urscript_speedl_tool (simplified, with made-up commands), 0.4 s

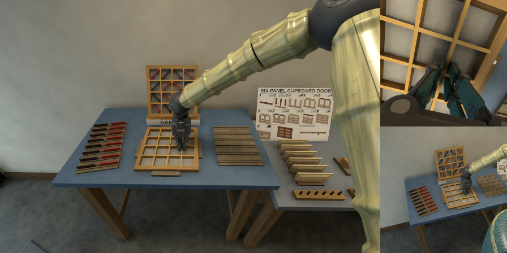R -40 573 547, -1 100 0, 100 1 -2, 14. Base. Camera 604, 0 64 76, 100 0 0

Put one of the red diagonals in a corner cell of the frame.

speedl(in_tool([0.001, 0.003, -0.095, 0.00, 0.00, 0.00]), a=5)
rq_move(196)
set_base([0.000, 0.000, 0.000])
